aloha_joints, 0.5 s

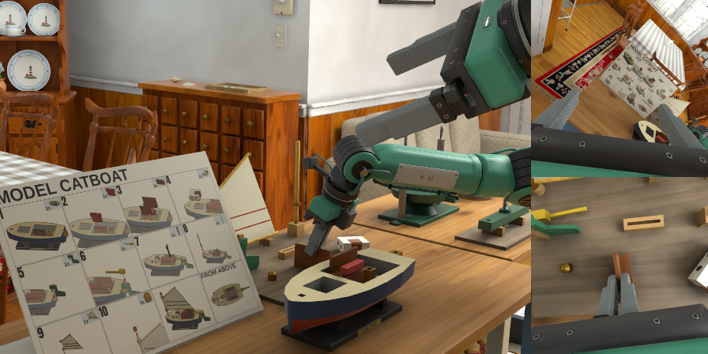R joints 24 46 -28 101 -147 84 51, 615 -413 57, 37 -17 -91, -41 -91 0, 5. L joints 15 63 21 144 73 -75 -127, 466 318 450, 83 -36 -43, -17 -89 42, 110. Torso joints 730. Camera 450 995 527, 18 -96 -23, -98 -19 2
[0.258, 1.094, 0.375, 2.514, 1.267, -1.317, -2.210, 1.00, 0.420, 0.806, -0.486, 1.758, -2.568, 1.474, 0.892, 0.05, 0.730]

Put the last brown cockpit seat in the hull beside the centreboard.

[0.258, 1.094, 0.375, 2.514, 1.267, -1.317, -2.209, 1.00, 0.408, 0.935, -0.449, 1.953, -2.388, 1.494, 0.715, 0.00, 0.730]
